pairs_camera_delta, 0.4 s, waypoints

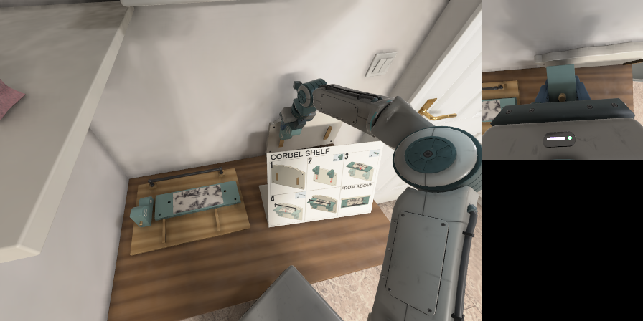R 190 -137 799, -9 26 96, 97 -18 14, 40. Base. Head 50 50. Camera 761, 0 -64 -77

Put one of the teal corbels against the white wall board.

position x=+1 y=-5 z=+23 rotation rx=+0.7 ry=-0.1 rz=+0.2 grip=-10 | base forward=+0 left=+0 turn_left=+0.0
